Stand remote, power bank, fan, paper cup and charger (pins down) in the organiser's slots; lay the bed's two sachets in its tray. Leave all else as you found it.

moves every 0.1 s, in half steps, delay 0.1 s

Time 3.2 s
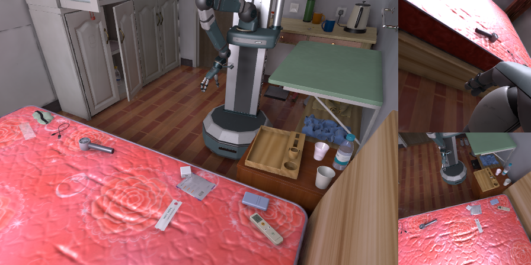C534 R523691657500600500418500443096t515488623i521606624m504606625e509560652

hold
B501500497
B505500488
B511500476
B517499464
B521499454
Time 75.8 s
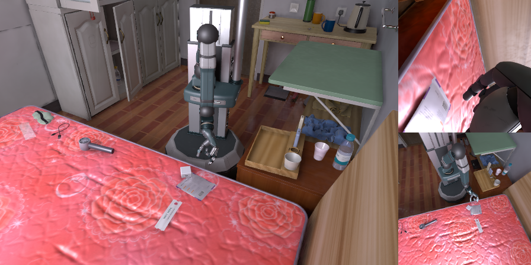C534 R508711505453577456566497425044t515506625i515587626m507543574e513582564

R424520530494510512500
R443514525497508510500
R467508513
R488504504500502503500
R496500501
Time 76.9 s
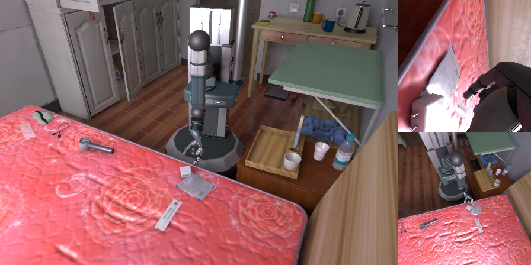C534 R493716512443571458560500420047t515504625i515589626m507543574e503588558

R501556533
R499558518
R495550507
R484532502500504500500
R472512500500508500500
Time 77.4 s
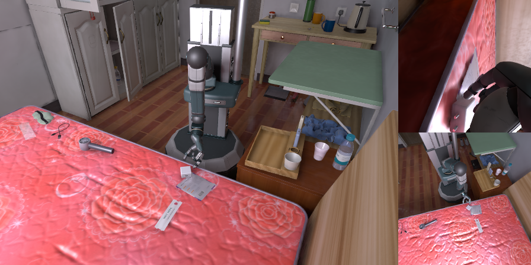C534 R492730519443571458559500419047t515504625i515589626m507543574e501603547

R463502499500510500500
R460500498500512500500
R461500496500512500500
R463498491500510500500
R464498487500508500500
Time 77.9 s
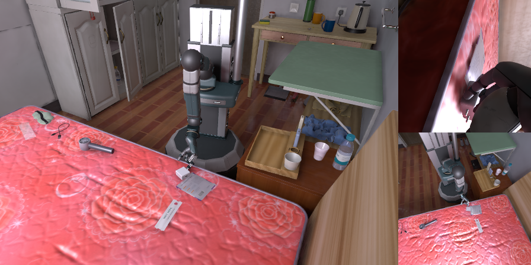C534 R483732519440571463552500414047t515504625i515589626m507543574e495605547

R469498487500506500500
R481496492500504500500
R493494501
R498496504
R500498503
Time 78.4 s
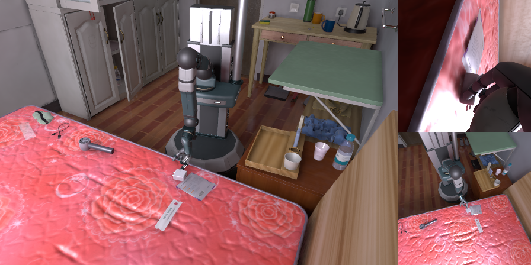C534 R477731516438571467547500412047t515504625i515589626m507543574e491603549

hold
hold
R500478500
R499458498500502497500
R496454495501508489500
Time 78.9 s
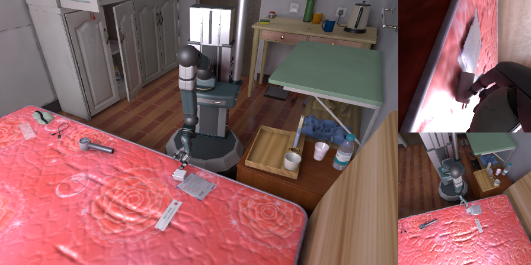C534 R477728517438571467547500412047t515504625i515589626m507543574e491601550

R495460491502514480500
R494472489501520476500
R493484488502522473500t500499500
R493488485503522472500t500504500i500495500m500500499
R494488487503522475500t500499500i501500500m499500500
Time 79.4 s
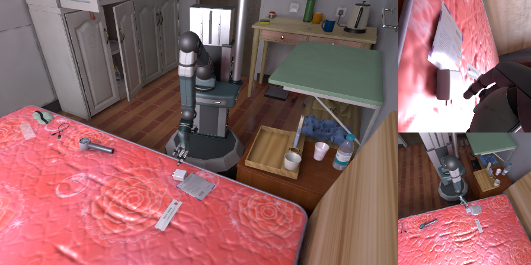C534 R476720514449583477531493405047t515504625i515589626m507543574e492589559

R493490488503522475500t501506500i501494500m500500499
R492490486503524475500t500499500i500502500m500500501
R493488488503524475500
R493488488503524475500
R493490488501526476500
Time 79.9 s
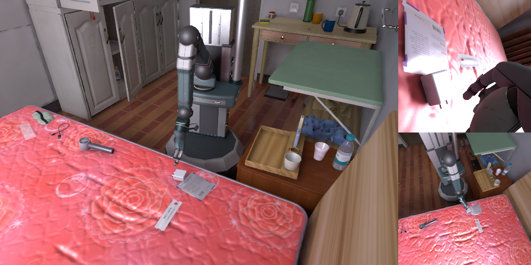C534 R475718511467594489507491401045t515506625i515588626m506543575e492584564

R493490488501526476500
R491490489503526478500
R491490489503526478500t500498500
R493490488503526478500t500503500i500495500m500500499
R493492488504524479500t500501500i500500499
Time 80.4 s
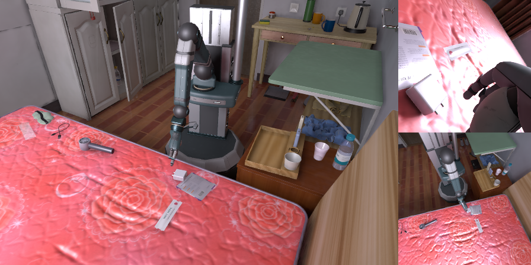C534 R473715508488599497481495402047t515504625i515588626m506543575e492581567

R494494492502520483500t500506500i500494500
R495494494500516487500t500499500i500503500
R498496497501510492500
hold
Ri500501500
